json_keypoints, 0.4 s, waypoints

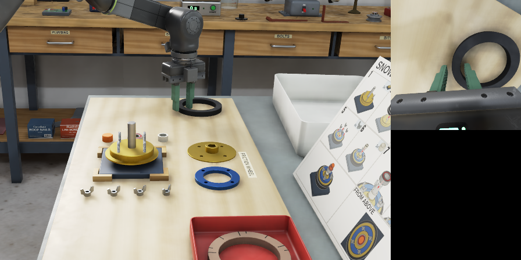R 652 336 33, 0 0 -100, 87 50 0, 32. Base. Camera 581 -1016 500, 7 93 -37, 100 -7 4
{"arm": {"points": [652.4, 336.6, 153.1, 629.6, 323.3, 33.1, 674.9, 349.4, 33.0]}, "base": [0.0, 0.0, 0.000]}

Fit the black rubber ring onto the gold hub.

{"arm": {"points": [652.4, 336.6, 153.1, 643.5, 331.2, 33.1, 661.1, 341.4, 33.0]}, "base": [0.0, 0.2, 0.000]}
